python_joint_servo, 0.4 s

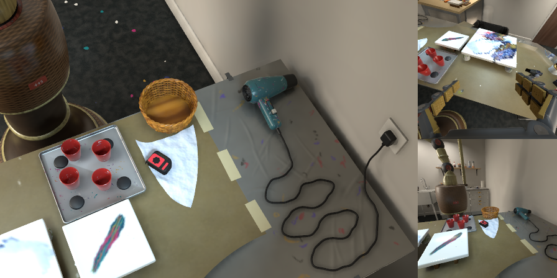R joints 89 13 31 125 90 50 1, 246 -387 272, 76 -11 -64, 0 -99 17, 132. Torso joints 320. Base. Camera 1177 -255 1370, -34 37 -87, 67 74 5
arm.servo_j([1.561, 0.233, 0.540, 2.188, 1.572, 0.869, 0.011])
arm.gripper.move(0.132)
torso.move(0.320)
base.move(0.000, 0.000, 0.000)

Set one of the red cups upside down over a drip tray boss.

arm.servo_j([1.560, 0.236, 0.540, 2.186, 1.572, 0.868, 0.012])
base.move(0.013, 0.101, -0.002)
